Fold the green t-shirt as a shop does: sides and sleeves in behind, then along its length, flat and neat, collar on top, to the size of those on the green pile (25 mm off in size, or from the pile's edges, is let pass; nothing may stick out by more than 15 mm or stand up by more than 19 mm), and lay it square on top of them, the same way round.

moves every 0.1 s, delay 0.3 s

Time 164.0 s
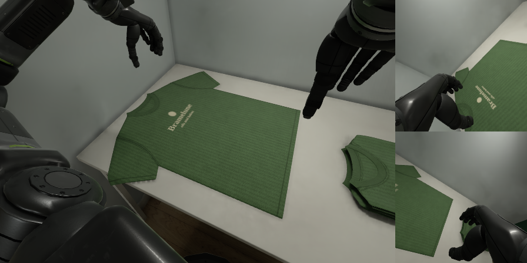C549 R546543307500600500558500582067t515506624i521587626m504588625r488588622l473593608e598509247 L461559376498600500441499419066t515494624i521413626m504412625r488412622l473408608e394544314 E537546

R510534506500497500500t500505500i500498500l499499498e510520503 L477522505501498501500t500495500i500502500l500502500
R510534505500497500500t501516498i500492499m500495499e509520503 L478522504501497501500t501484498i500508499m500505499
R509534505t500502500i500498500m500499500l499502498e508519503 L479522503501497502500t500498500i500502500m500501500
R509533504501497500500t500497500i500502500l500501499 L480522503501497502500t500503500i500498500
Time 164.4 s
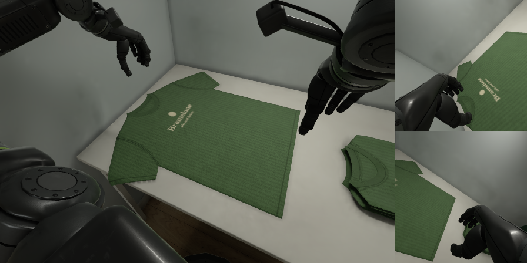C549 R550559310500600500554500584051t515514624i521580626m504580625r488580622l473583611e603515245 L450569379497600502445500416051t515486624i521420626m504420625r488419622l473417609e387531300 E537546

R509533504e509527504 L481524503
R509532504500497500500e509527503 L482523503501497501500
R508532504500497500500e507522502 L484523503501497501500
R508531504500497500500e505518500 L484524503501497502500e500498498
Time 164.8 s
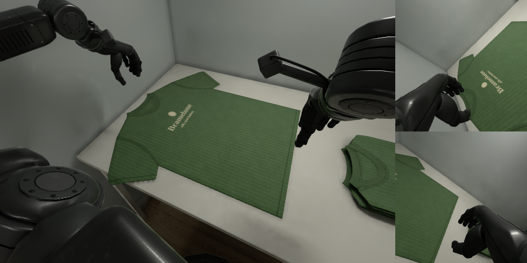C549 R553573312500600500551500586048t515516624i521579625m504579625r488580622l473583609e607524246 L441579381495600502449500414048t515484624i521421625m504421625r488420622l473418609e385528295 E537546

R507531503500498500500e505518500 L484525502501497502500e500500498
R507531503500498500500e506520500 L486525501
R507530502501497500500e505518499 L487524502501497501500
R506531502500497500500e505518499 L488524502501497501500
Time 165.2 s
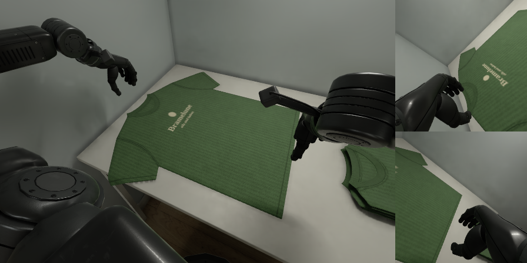C549 R556586314500600500548500588050t515514624i521579625m504579625r488580622l473582609e610532246 L434589382493600503452500412050t515486624i521421625m504421625r488420622l473418609e385527294 E537546

R506530502500497500500e504517499 L489525501501497502500
R506530502e503519500 L490525500
R506529501500499500500e502517500 L491525500500499501500
R505530501e501516501 L491526501
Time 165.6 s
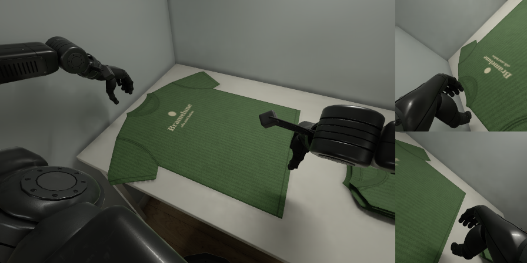C549 R558598315500600500544500590050t515514624i521579625m504579625r488580622l473582609e612540246 L428599383492600504456500410050t515486624i521421625m504421625r488420622l473418609e385527294 E537546

R505529501 L492527501501499500500
R504529501 L493527500
R504527501 L494527499
R503525500 L494525500
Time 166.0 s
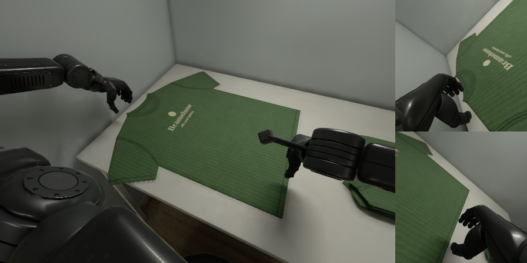C549 R560609316500600500543500590050t515514624i521579625m504579625r488580622l473582609e612545246 L425609383491600504457500410050t515486624i521421625m504421625r488420622l473418609e385529296 E537546

R503521499 L496522500
R502516500 L498517499
R502512500e499505501 L499512499
R501507499e499502501 L499507499
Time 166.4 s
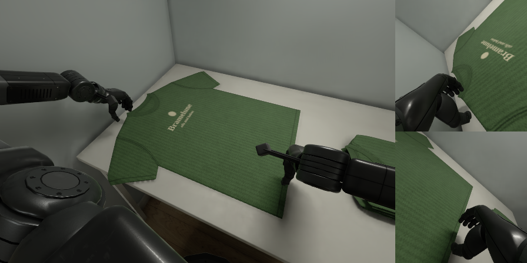C549 R561621316500600500543500590050t515514624i521579625m504579625r488580622l473582609e612553246 L422621383491600505457500410050t515486624i521421625m504421625r488420622l473418609e386532300 E537546

Re499500501
hold
hold
L501499499
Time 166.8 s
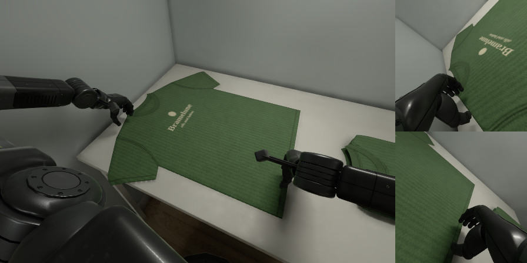C549 R562625316500600500543500590050t515514624i521579625m504579625r488580622l473582609e612555246 L421625384491599505457500410050t515486624i521421625m504421625r488420622l473418609e387533301 E537546

hold
hold
R501498499
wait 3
R501501499 L501500498
R501503499 L502502498
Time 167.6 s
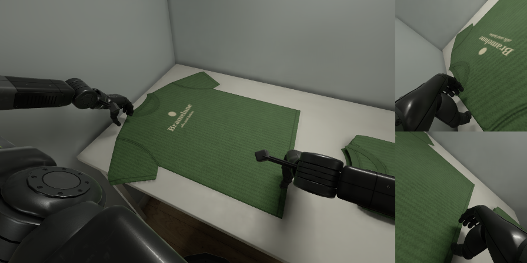C549 R562625316500600500543500590050t515514624i521579625m504579625r488580622l473582609e612555246 L421625384491599505457500410050t515486624i521421625m504421625r488420622l473418609e387533301 E537546

R500506499 L503504497
R500507498501499501500 L504506497
R500508498 L504507496499500500500
R500508498 L504507496
R500506498 L504505497
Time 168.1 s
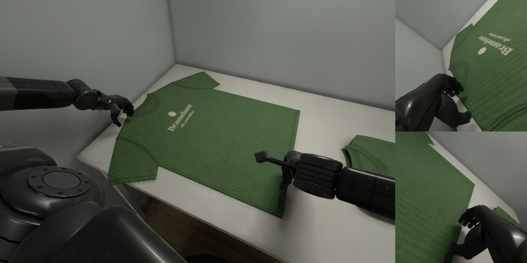C549 R562626316500600500543500590050t515514624i521579625m504579625r488580622l473582609e612556246 L422626383491599505457500410050t515486624i521421625m504421625r488420622l473418609e387534302 E537546

R500504499 L503503497
hold
hold
hold
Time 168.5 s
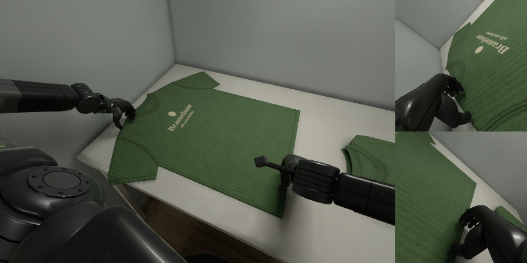C549 R562629316499600500543500591050t515514624i521579625m504579625r488580622l473582609e612558246 L423629382491600504457500410050t515486624i521421625m504421625r488420622l473418609e387535302 E537546

hold
hold
L501498499
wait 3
R501500499 L501500499
R501502499 L501501499
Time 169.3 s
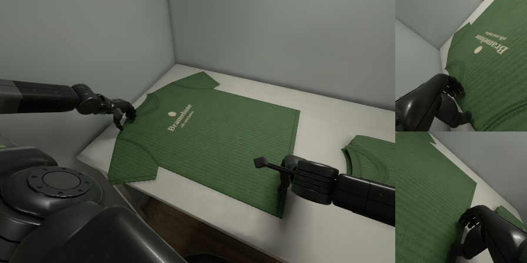C549 R562630316499600500543500591050t515514624i521579625m504579625r488580622l473582609e612559246 L423629382491600504457500410050t515486624i521421625m504421625r488420622l473418609e387535302 E537546

R501503499 L501502499
R500503499 L500502499
R500503499 L500503499
R500504499 L500503499
R501503499 L501503499
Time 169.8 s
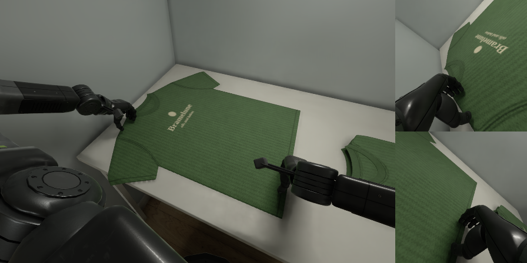C549 R562631316499600501543500590050t515514624i521579625m504579625r488580622l473582609e612559246 L423630382491600504457500410050t515486624i521421625m504421625r488420622l473418609e387535303 E537546

R500503499 L501502499
R501503500 L501502500
R500503500 L500502500
R500503499 L500503499
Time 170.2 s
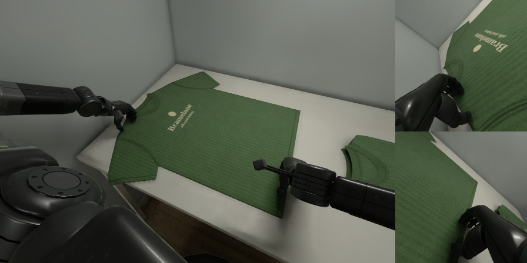C549 R562632316499600500543500590050t515514624i521579625m504579625r488580622l473582609e612560246 L423632381491600504457500410050t515486624i521421625m504421625r488420622l473418609e388536303 E537546

R500503499 L500503499
Rm500501500 L500503499
hold
hold
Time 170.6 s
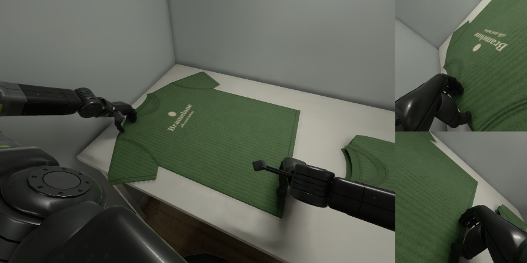C549 R562633316500600501543499590050t515514624i521579625m504579625r488580622l473582609e611561246 L423633382491600504457500410050t515486624i521420625m504421625r488420622l473418609e388537304 E537546

Ri500499500m500501501 L500503499
hold
R501503499t500500501
hold
Rm500502501 Li500500501
L500503499500500501500
R501503499500500500500t500502500i500498500m500499500r500498500l500498500 Lt500498500i500502500m500502500r500502500l500502500
Rt500508499i500496500m500498500r500493500l500493500 L500503499500500501500t500491499i500504499r500507500l500506500
Rt501516497i500492499m500496499 Lt501482498i500509499m500505499l500506500
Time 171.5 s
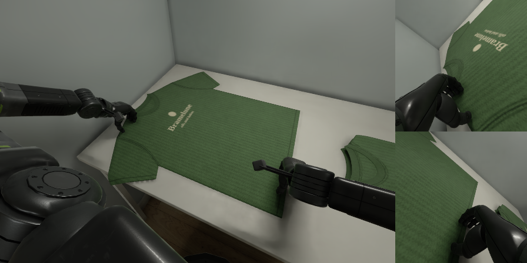C549 R562633316500600501543499590049t515515625i521579625m504579625r488580622l473582609e611561246 L423633382492600505457501410050t515486624i521421625m504421625r488420622l473418609e388537304 E537546

Rt501521496i500489499m500494499l500495500 Lt501479496i500511498m500506498l500505500
Rm500494499r500496500l500496500 Lt501483497i500511499m500506499r500504500l500504500
Rt500506499m500495500r500495500l500495500 Lt500493499m500505500r500505500l500505500
Rt500499501m500496501r500494500l500494500 Lt500501501i500503500r500506500l500506500
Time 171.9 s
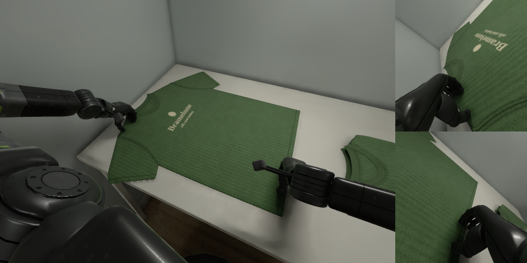C549 R562633316500600501543499590036t515524623i521574625m504576625r488574622l473576609e611561246 L423633382492599506457502410035t516475623i521425625m504425625r488426622l473424609e388537304 E537546

R500503498t500495502i500499500r500495500l500495500 Lt499505502m500503501r500506500l500506500
Rr500496500l500496500 L500503498t499506502i500501501r500505500l500505500
Rt499496501m500499500r500497500l500497500 Lt499505502i500500501
Rt499496501 Lt500504501
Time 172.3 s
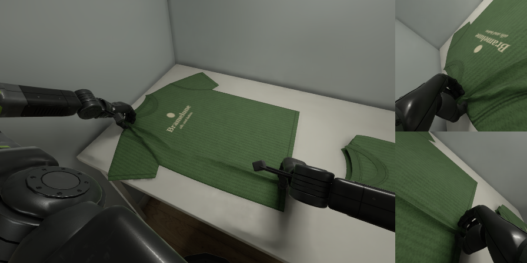C549 R562633316500600501543499590021t516533622i521568624m504570624r488568622l473570609e611561246 L423633382492599506457502410019t516465622i521432624m504430624r488432622l473430609e387537304 E537546

Rt499495501i500501500m500500501r500501500l500501500 Lt500505501i500498501m500499500r500499500l500498500
Rt499492502i500503501m500503501r500506500l500506500 L500503498t500508501i500496501m500497500r500494500l500494500
Rt500490502i500505501m500504501r500508500l500509500 Lt500509501i500495501m500495500r500491500l500492500
Rt500491501r500507500 Lt500509501i500494500l500493500
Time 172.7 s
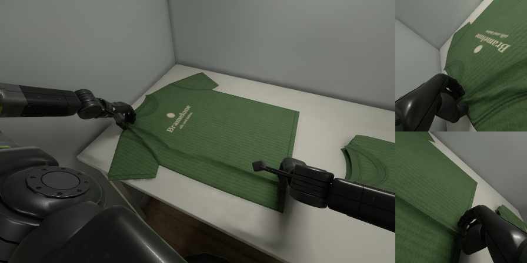C549 R562633316500600502543499590023t515530623i521568625m504569624r488565622l472567609e611561246 L423633382492599506457502410023t515470623i521433625m504432625r488435622l472433609e388537304 E537546

Rt500491501i500504501m500504501 Lt500508500i501494500
Rt500492500i500503500 Lt500507500i501494500
Rt500493501i500503500m500503501 Lt501506501i501495501
R501503499t500496501i501500500m500501501r500498500l500498500 Lt501501501i500499501m500502500r500502500l500502500
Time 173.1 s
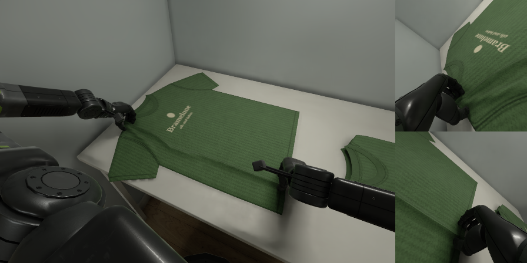C549 R562633316500600501543499590033t515524624i521572625m504572625r488573622l472575609e611561246 L423633382492599506457502410034t515477624i521429625m504427625r488427622l472425609e388537304 E537546

Rt500504500i500497500m500499500r500495500l500495500 Lt501494500i500501501m500501500r500505500l500505500
Rt501514497i500492498m500497499r500494500l500494500 L500503499t502480496i499509499m500505499
Rt502523494i499488497m500495498l500495500 Lt503468490i499516496m500508498r500504500l500504500
Rt502526492i499487497m500493498r500497500 L500502499t503469488i499518495m500510497r500503500l500503500
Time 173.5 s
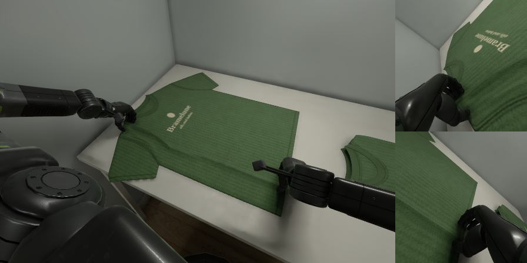C549 R562633316500600501543499590037t515520625i521573626m504572625r488572622l472574609e611561246 L423633382492599506457502410037t514479624i521427625m504428625r488428622l472426609e388537304 E537546

Rt502521493i500488497m500494499r500498500l500498500 L501502499t502483494i500512497r500505500l500505500
R500502499t501509498i500493499m500496500r500497500l500497500 Lt500499501i500505500m500504500r500506500l500505500
Rt500499502i500497500r500496500l500495500 L500502498t500504503i500502500m500501501l500505500
R500503499t499495503i500498501m500499501r500495500l500495500 Lt499507503i500501500m500501501r500504500l500504500
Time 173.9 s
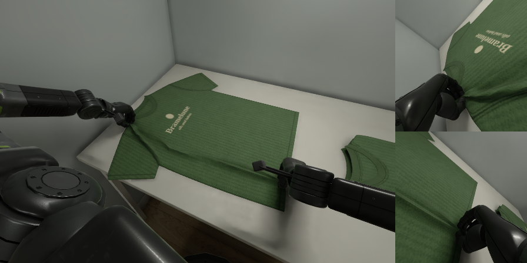C549 R562633316500600501543499590006t517543619i520561623m504566623r488567622l472569609e611561246 L423633382492599506457501410001t517453617i520438623m504436623r488433622l472431609e388537304 E537546

Rt499493503i500499501m500499501r500495500l500496500 Lt499508504i501501501m500501501r500503500l500504500
Rt499492503i500500501l500497500 Lt499508503i501499501
Rt499493503i500501501r500497500l500497500 L500503499t499506502m500500501
Rt499494502i500502501m500500501 Lr500502500
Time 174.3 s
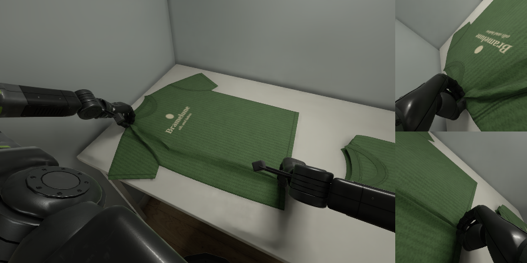C549 R562633317500600502543499590004t517542620i521559624m504564624r488561622l472563609e611561246 L423633382492599506457502410007t516460621i520439624m504437624r488439622l472437609e388537304 E537546

Rt499494502i500503501m500501501r500501500l500501500 Lt500504501i500497501m500499500r500499500l500499500
Rt499491502i500506501m500502501r500506500l500506500 Lt500506501i500495501m500497500r500495500l500495500
R501504498t499489502i500507501m500503501r500508500l500508500 Lt500508501i500494501m500496500r500492500l500492500
Rt499489502i501507501m500504501 Li500494502
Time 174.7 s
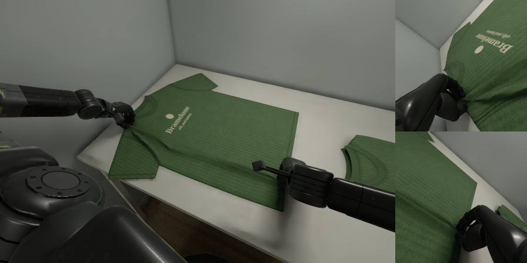C549 R562633317500600502543499590009t516538622i521559624m504563624r488559622l472561609e611561246 L423633382492599506457502410012t515465623i521439624m504437625r488441622l472439609e388537304 E537546

R501503498t499490502i501506501 L501503499t500506501i500493502
Rt499494501i501503500m500501501r500499500l501499500 Lt500502501i500496502m500501501r500501500l500501500
Rt500495501i500502500 Lt501494500i500498501m500501500r500505500l500505500
Rt500499500m500501500r500497500l500498500 L501503499t501485496i500503499m500503499
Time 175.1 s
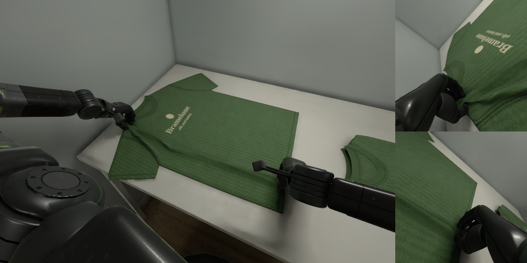C549 R562633316500600501543499590021t515530624i521565625m504566625r488567622l472568609e611561246 L423633382492599506457502410021t515472624i521438624m504434625r488433622l472431609e388537304 E537546

Rt500507499i500497500m499500500r500496500l500496500 Lt502479493i500507498m500505498r500504500l501504500
Rt501514496i500493498m500498499 L500502499t501487496i500505499m500504499r500503500l501503500
Rt502522493i499489497m500495498 L500502499t500497500i500502500m500501500
R501503499t503523491i499488496m500494498 Lt500499500i500502500m500501500
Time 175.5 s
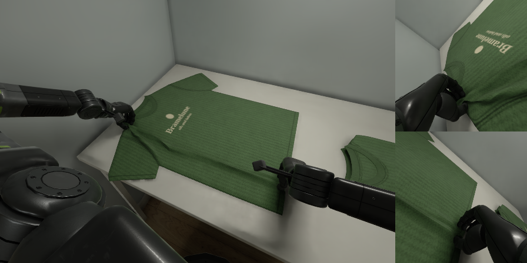C549 R562633316500600501543499590022t515529624i521566625m504566625r488564622l472566609e611561246 L423633382492599506457502410007t516460621i520440623m504437624r488438622l472436609e388537304 E537546

Rt503521490i499489496m500494498r500499500 Lt501493498i500505499m500503499r500502500l500502500
Rt502515493m500495499l500499500 Lt501495499i500504500m500503500
R501503499t501512494i500491497r500498500l500498500 L500503499t500498500i500502500m500502500
Rt501509497i500492498m500497500 Lt500500501r500502500l500502500
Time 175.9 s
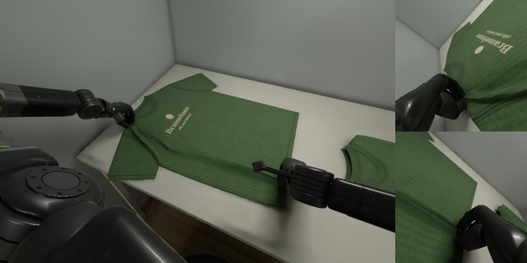C549 R562633316500600501543499590000t516546619i520560623m504562623r488561622l473563609e611561246 L423633382492599506457502410003t516457621i520441624m504439624r488440622l473439610e388537304 E537546

Rt501505499i500494499r500498500l500498500 Lt500501501i500501500m500501500r500503500
R500504499t501506498i500493499r500498500
Rt501508497i500492498m501496499r500498500l500498500 L500503498m500501500l500501500
Rt501512495i500491497m501495499r500498500l500498500 Lt500497499i500502500m500502500l500501500
R500504498t502519491i500487495m501493498 Lt501490496i500506498m500504499
R500503498t503523488i499485494m500492497 Lt502481491i500511496m500507497r500501500l500501500
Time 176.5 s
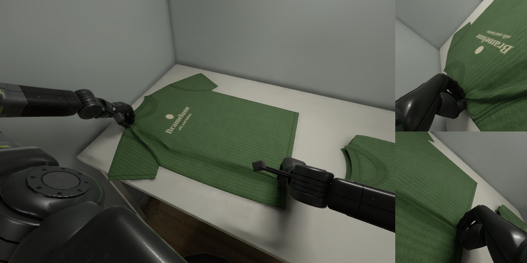C549 R562633317500600502543499590000t516545621i521558624m504561624r488558622l472560609e611562246 L423633382492599506457502410004t516459622i520441624m504440625r488444622l473441610e388537304 E537546

Rt503525486i499483493m500491497r500499500l500499500 Lt504471484i499518493m501510496
Rt503526485i499482492m500490496 Lt504470484
R501504499i499481492r500498500l500498500 Lt504470483i500519492l500501500
Ri499483493m500491497 Li501520492m500510496r500501500
Rr500498500 L500503499t504469482r500502500l500502500
Ri500481492l500499500 Lt503469482m500511495
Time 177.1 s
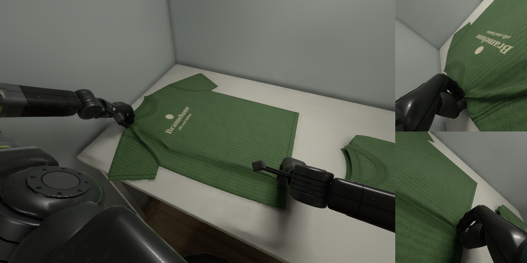C549 R562633316500600501543499590000t517553618i521556624m504558623r488556622l472558609e611562246 L423633382492599506457502410001t515457622i519441625m505442625r488445622l473442609e387537304 E537546

Rt504520488m501492497l500499500 Li497521491
Rr500499500 L501503499t503468482m500511495l500501500
hold
Rm501492497l500499500 Lt502467481i491518492r500501500l500501500
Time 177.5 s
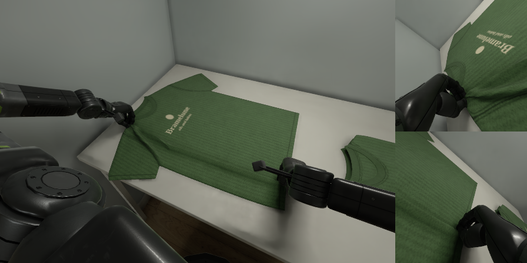C549 R562633317500600502542499591000t515552618i517558624m503557624r488554622l472557609e611562246 L423633382492599506457502410000t517457622i523442625m504442625r488446622l472444610e388537304 E537546

Lm501513494r500502500l500501500
Ri503479491
Lt506467481i500521491
Rt504521487r500499500 Lm500511495
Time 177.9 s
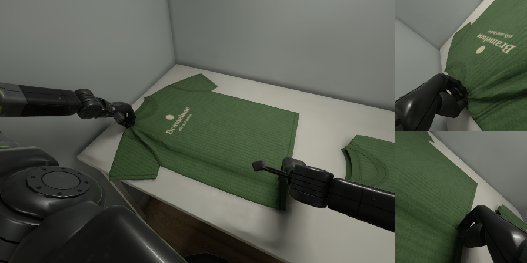C549 R562633317500600502542499591000t515552618i517558625m503556624r488554622l472556609e611562246 L423633382492599506457502410000t516458622i523443625m504442625r488447622l472445610e388537304 E537546

R500503499i495483492m501492496l500499500
R500501499t503512493i496491496m501496498r500498500
R500500499500500500500t504511494l500499500 Ll500501500
Rt500477511i498510504m500506504
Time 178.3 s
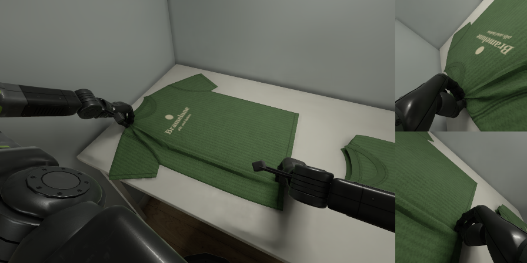C549 R562634316500600501543499590000t516562614i524546621m504551622r488553622l472555609e611562246 L423633382492599506457502410000t516458623i523443625m505442625r488448622l472446610e387537304 E537546

R501500499t500482511i498504504m500501504r500495500l501495500 L501502498
R501499499 L501501498
Rt501485508i499500502m500498502
Rt501487507i499496500m500496501l500498500 L501501499t504466481
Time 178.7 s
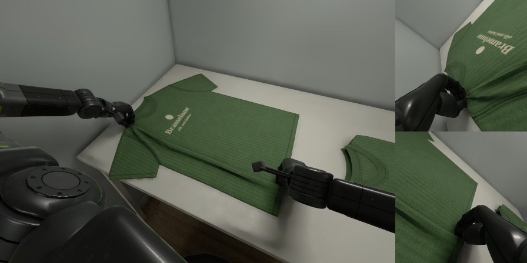C549 R561634316500600501543499590000t515560616i522550623m504552623r488552622l472554609e611562246 L423633382492599506457502410000t517458623i524443625m504442625r488448622l472447610e388537304 E537546

Rt501488506i499494499m500496500
Rt502498501i498491497m501496498
R501500500500500500500t504516491i496480491m502490495 L501499500500500500500t504466480m500512494
Rt506527482i495473486m502487493
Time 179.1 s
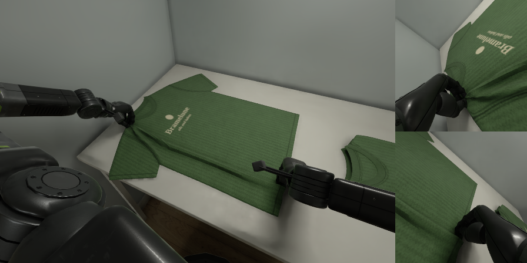C549 R562633316500600502542499591000t514558620i523553626m503549626r488547622l472549609e612561246 L423633382491599506457502410000t517458623i524443625m504442625r488448622l472447610e388537304 E537546

Rt505527483i495474487
Rt504526483 Lr500501499
Rt506525484
hold
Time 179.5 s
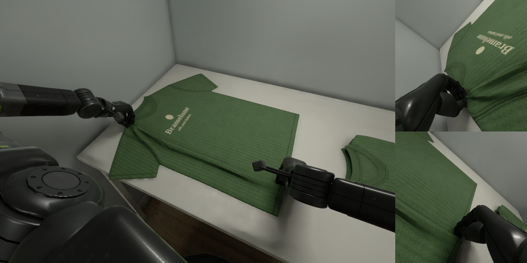C549 R562633316500600502542499591000t515559620i523550625m505548625r488547622l472549609e611561246 L423633382492599506457502410000t517458623i524443625m503442625r488448622l472447610e388537303 E537546

hold
R501494499
R500488499
R500484499501500500500
R500485500501501499500t506523485i496478489m502489494
